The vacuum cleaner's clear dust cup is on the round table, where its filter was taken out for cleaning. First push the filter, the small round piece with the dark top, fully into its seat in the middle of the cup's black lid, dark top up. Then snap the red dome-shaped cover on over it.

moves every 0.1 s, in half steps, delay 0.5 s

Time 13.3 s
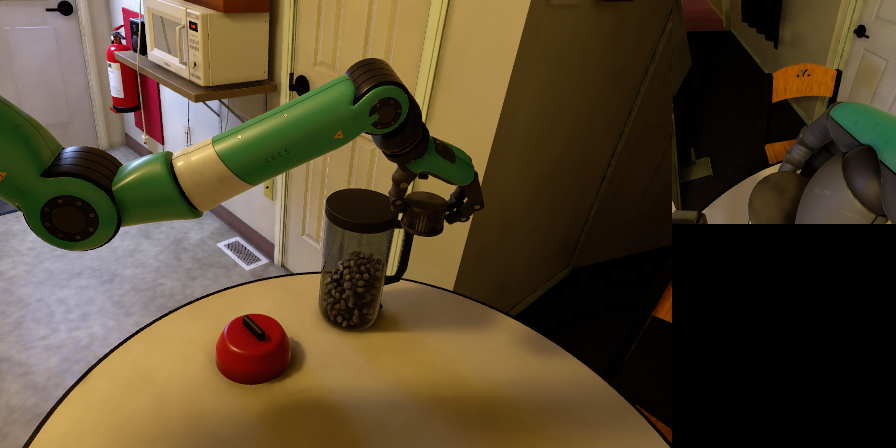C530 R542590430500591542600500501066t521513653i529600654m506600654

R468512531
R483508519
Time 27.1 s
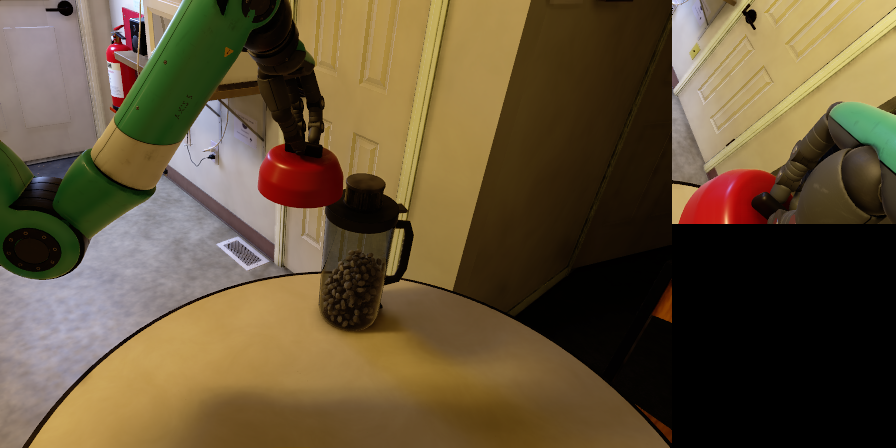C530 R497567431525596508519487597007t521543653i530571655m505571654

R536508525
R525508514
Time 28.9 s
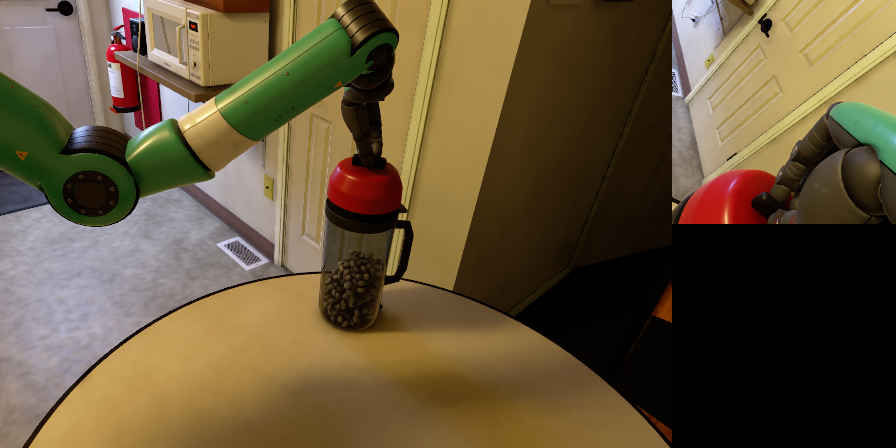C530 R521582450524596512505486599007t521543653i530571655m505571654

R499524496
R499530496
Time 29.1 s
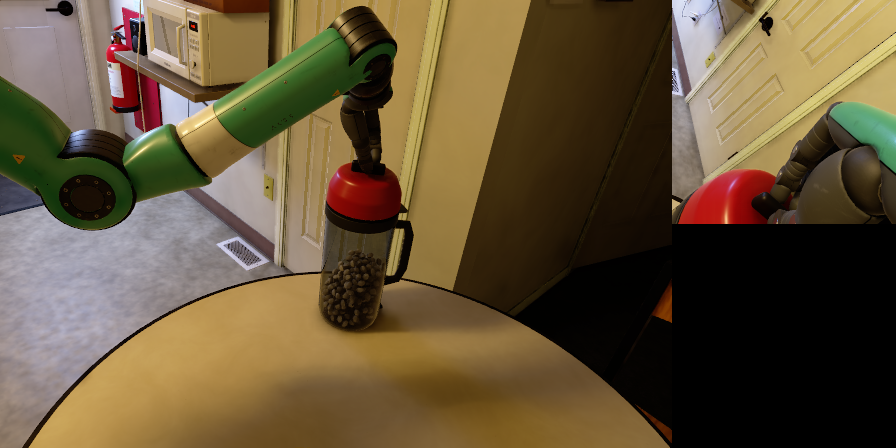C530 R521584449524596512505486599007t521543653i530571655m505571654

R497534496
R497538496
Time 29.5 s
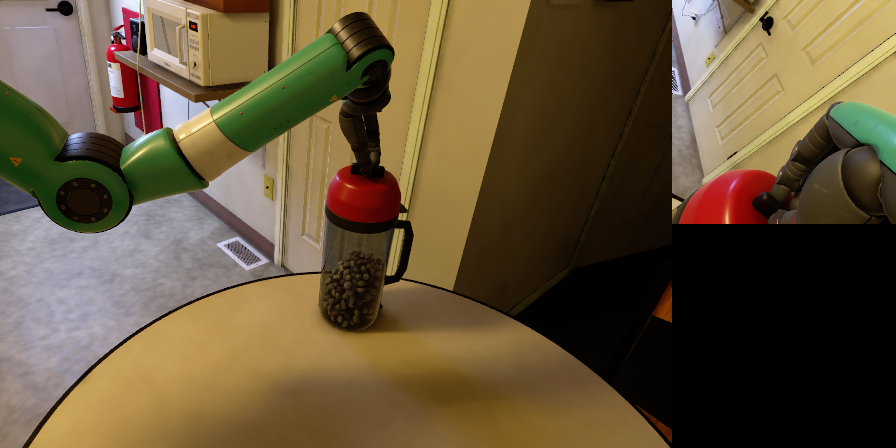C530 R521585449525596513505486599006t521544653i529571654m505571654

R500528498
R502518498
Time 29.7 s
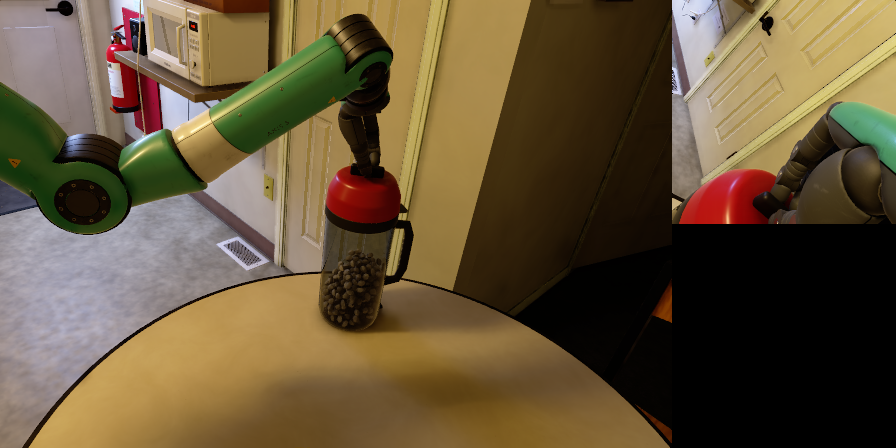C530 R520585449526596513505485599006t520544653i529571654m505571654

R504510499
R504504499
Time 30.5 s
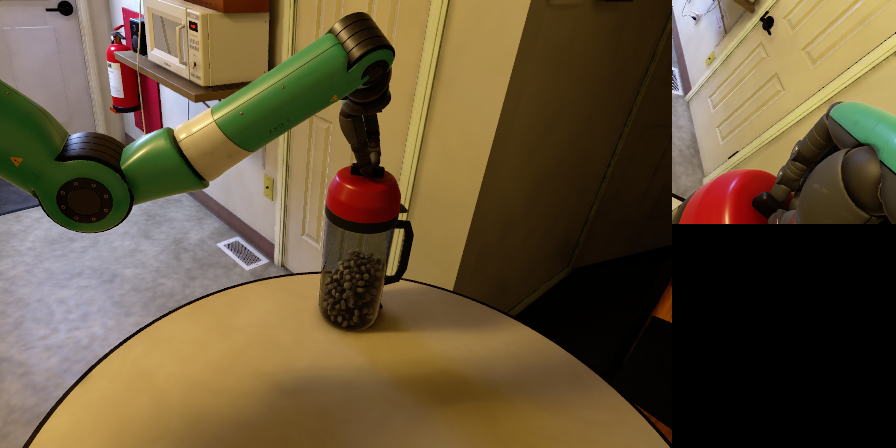C530 R521585449524596512505486599007t521544653i529571655m505571654

Rt500499500i500501500m500501500
Rt500499500i500501500m500501500
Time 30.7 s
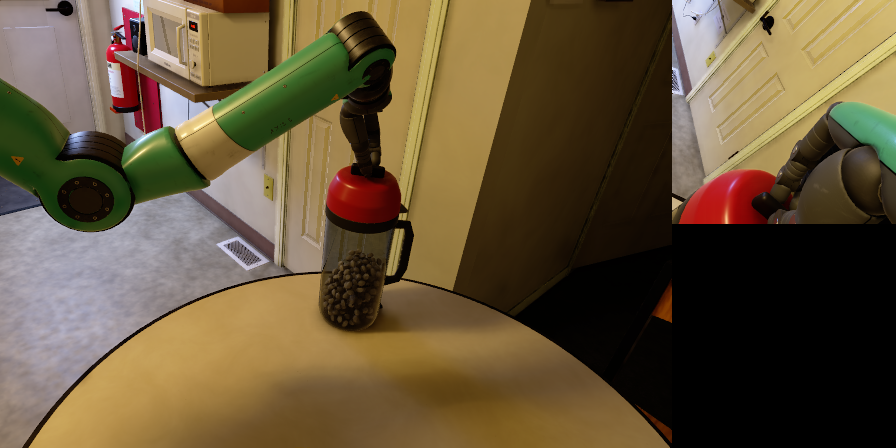C530 R521585450524596512505486599007t521543653i530571655m506571654

R502494500t500498500i500502500m500502500
R502484500t500498500i500502500m500503500
R500470498t500495500i500506500m500506500
R493462493500500498500t500490500i500511500m500511500
R477456485503500493500t500486500i500515500m500515500
R462454480506500489500i500512500
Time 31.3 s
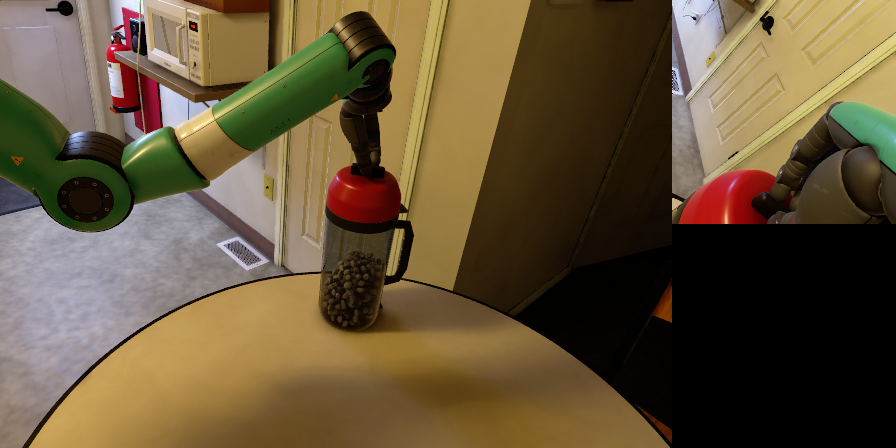C530 R521585449524596512505486599010t521541653i530573655m506572654

R447462472508500485500
R440472467508500485500i500502500m500502500
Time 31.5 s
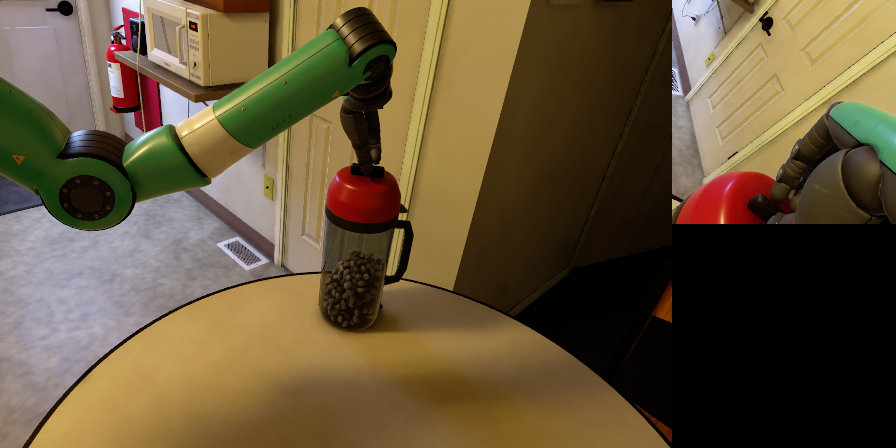C530 R521583450525596512505486599013t521540653i530573655m506574654

R442482469508500487500
R454486475507498491500
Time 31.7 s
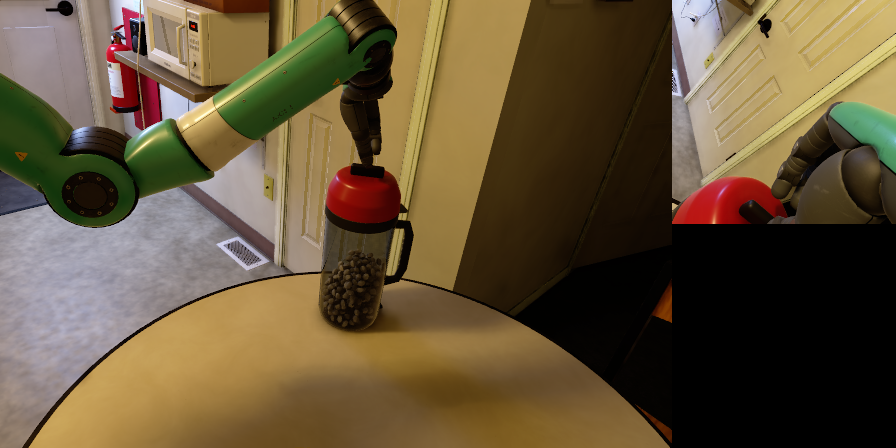C530 R519577449526596512505486599028t521534653i530582655m506582654

R471492482503498495500t501500500
R484498488502500498500
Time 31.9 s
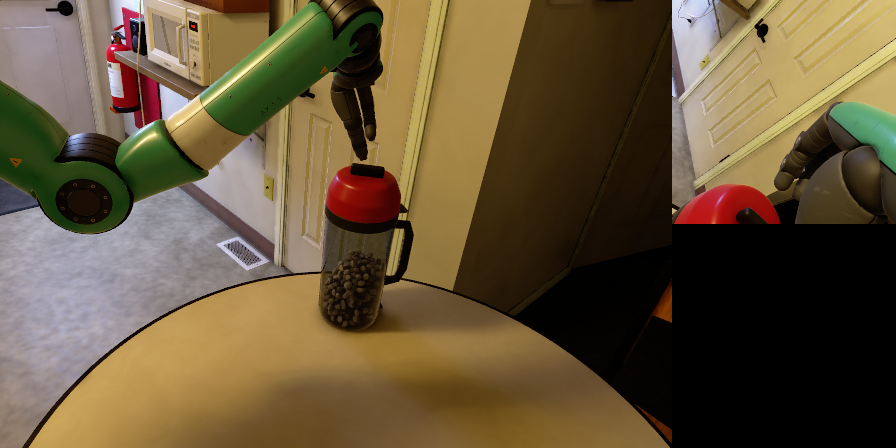C530 R515572447531594515504483598043t521526653i530590655m506590654

R493500495
hold
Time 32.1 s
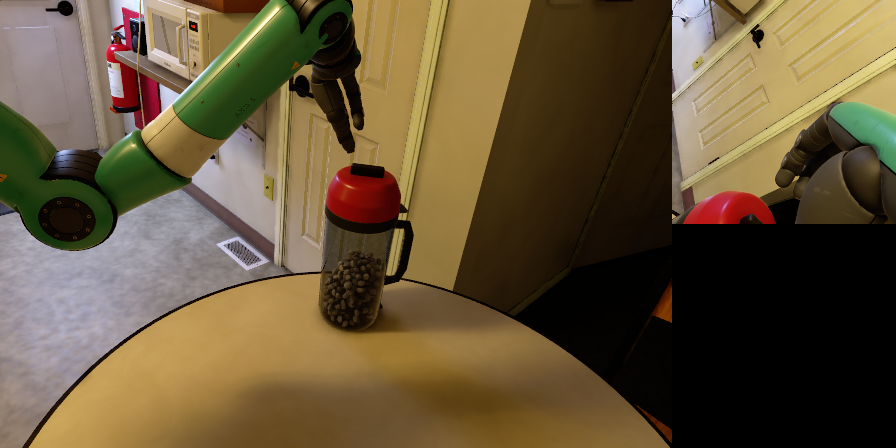C530 R508569443537591518503480598045t521525653i530591655m506590654

hold
R502504498
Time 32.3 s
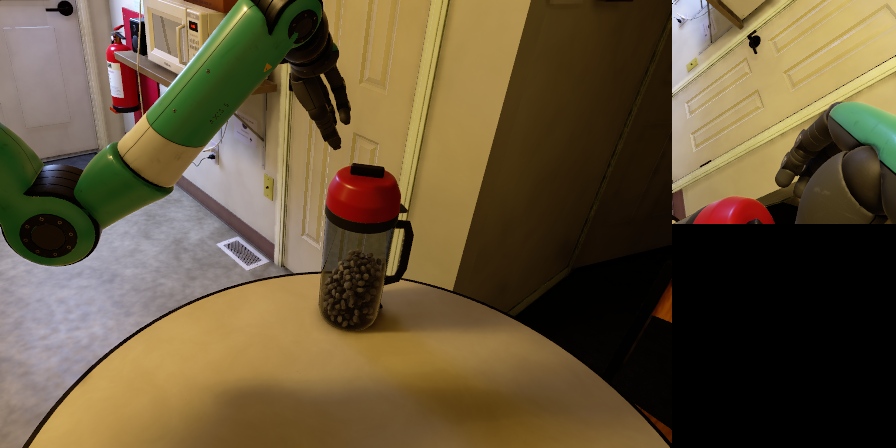C530 R504567441540590520502478597045t521525653i530591655m506591654

hold
hold
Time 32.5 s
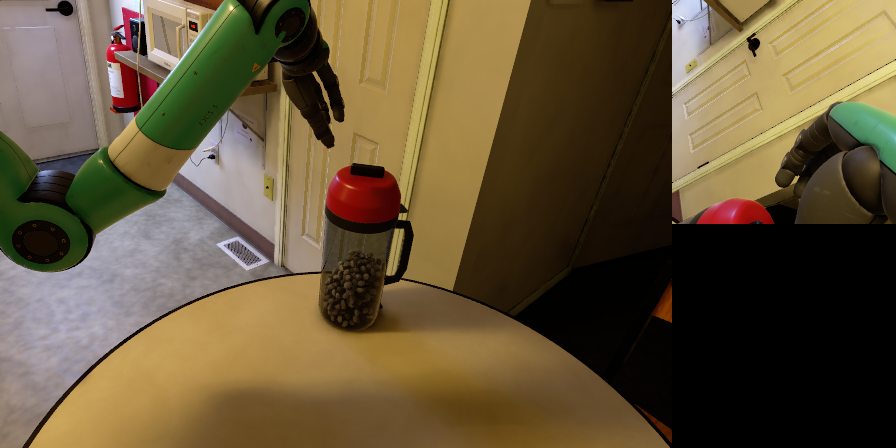C530 R502566440541589521502477597045t521525653i530591655m506591654

hold
hold
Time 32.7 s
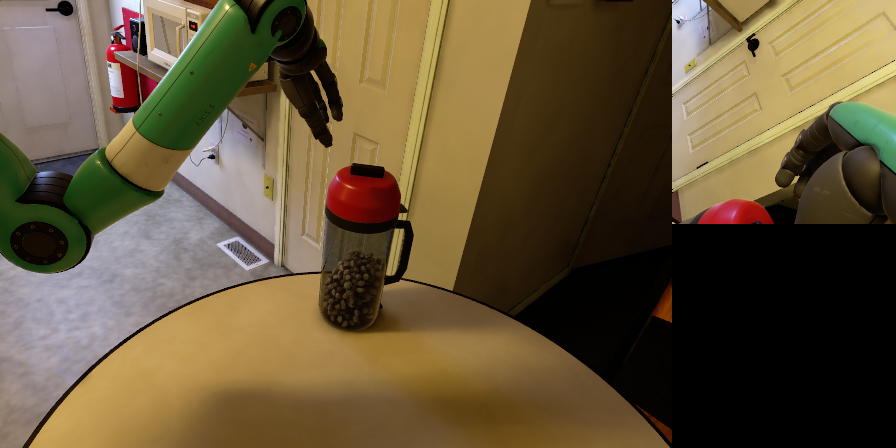C530 R502566440541589520502477597045t521525653i530591655m506591654

hold
hold
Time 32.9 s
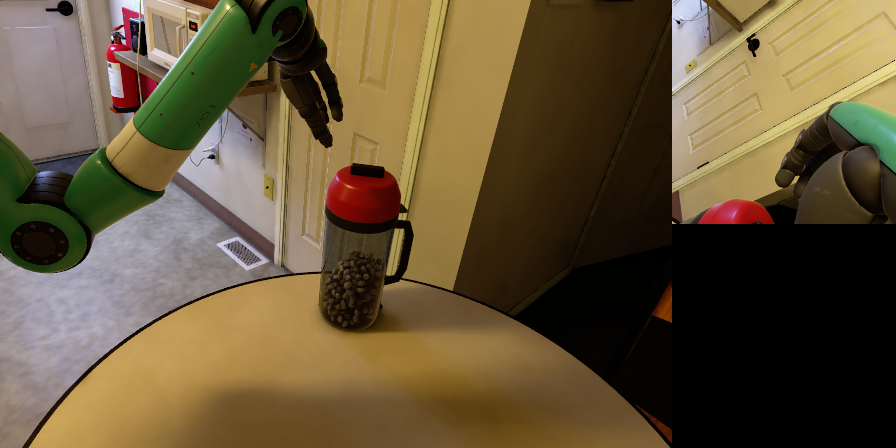C530 R502566440541589520502477597045t521525653i530591655m506591654

hold
hold
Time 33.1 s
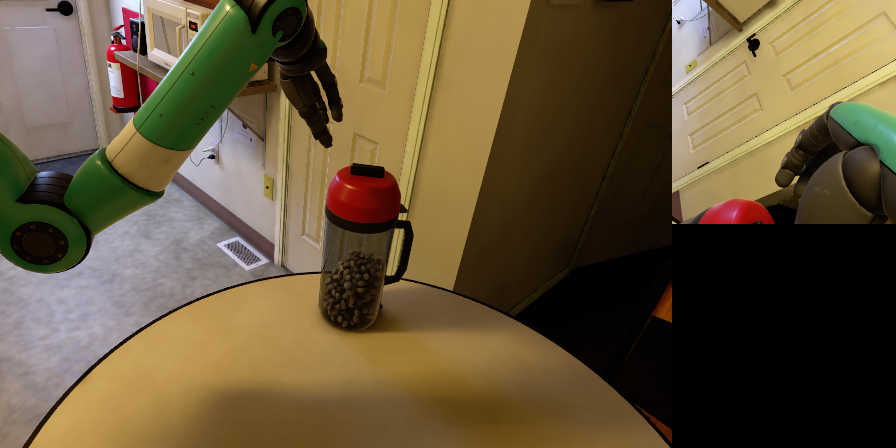C530 R502566440541589520502477597045t521525653i530591655m506591654

hold
hold
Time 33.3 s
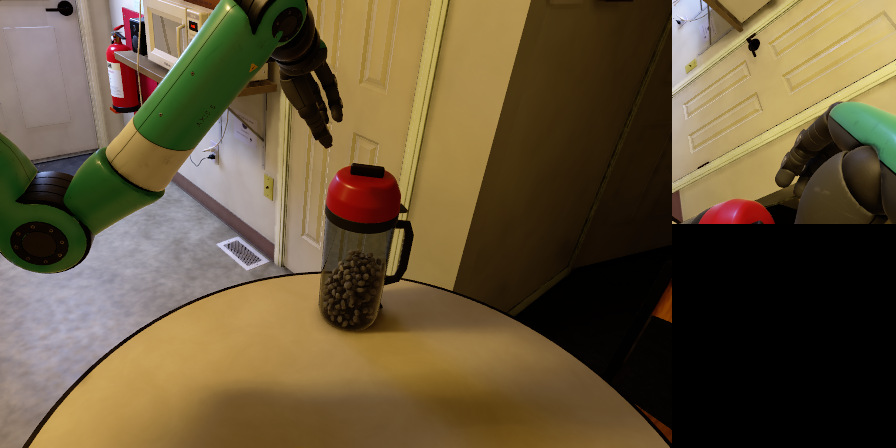C530 R502567440541589520502477597045t521525653i530591655m506591654

hold
hold
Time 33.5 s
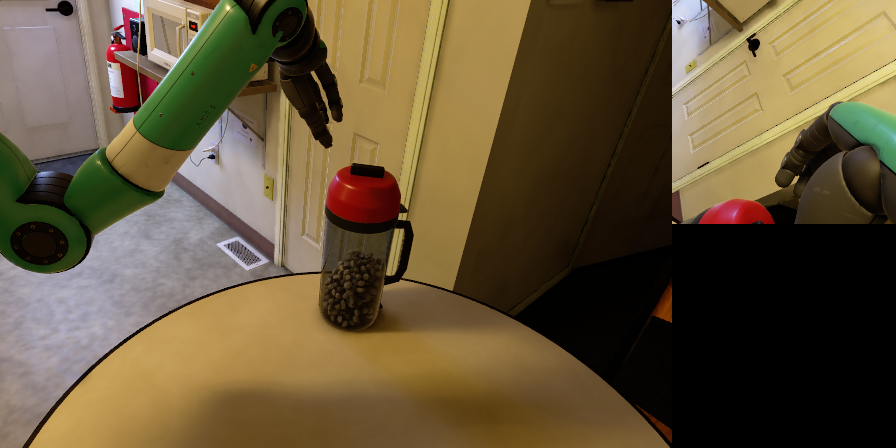C530 R502567440541589520502477597045t521525653i530591655m506591654

done
